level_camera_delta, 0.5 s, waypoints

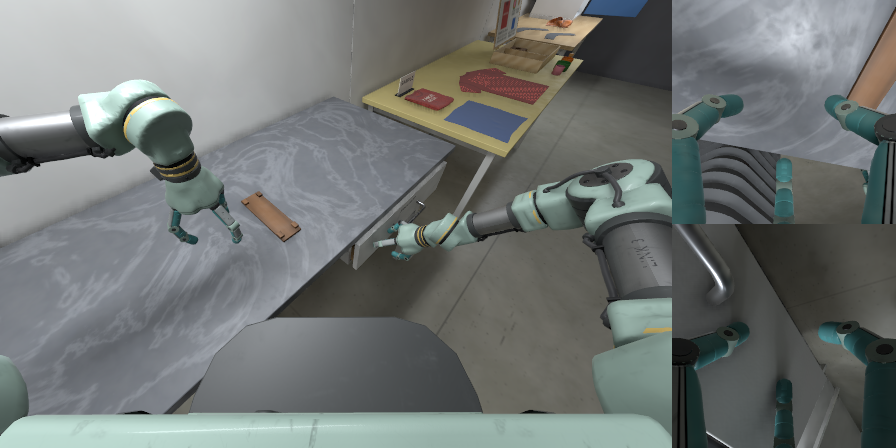R 172 652 459, -44 79 42, -31 30 -90, 73, tips 0 -44 147, 38 22 147, -39 23 146. L -252 397 317, 0 100 0, -2 0 100, 84, tips 0 50 146, 43 -25 147, -43 -25 147. Base. Head 0 50. Camera 1398, 0 77 64, 100 0 0

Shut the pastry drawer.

R490499509500500500501t500499500i500500500m500500500 L500500500500500500501t500500500i500500500m500500500 B500500500
